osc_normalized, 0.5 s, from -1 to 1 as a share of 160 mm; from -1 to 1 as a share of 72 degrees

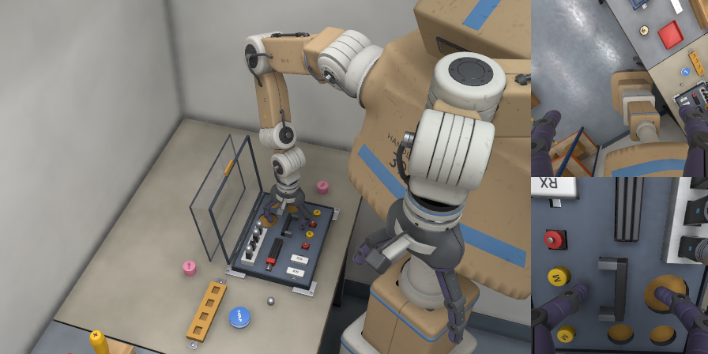R 44 -421 35, 0 0 -100, 51 -86 0, 72, tips 0 -42 146, 0 47 146. L 378 143 666, 2 0 -100, 0 -100 0, 126, tips 0 75 146, 0 -74 147. Base. Camera 766 337 1275, -46 -53 -71, -75 66 -1

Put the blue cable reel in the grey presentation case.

[0.002, 0.004, 0.157, -0.004, -0.005, 0.007, -0.05, 0.000, 0.000, 0.000, 0.000, -0.013, -0.003, 0.000, 0.000, 0.000, 0.000, 0.000, 0.000, -1.00, 0.000, 0.000, 0.000, 0.000, 0.000, 0.000, 0.000, 0.000, 0.000]
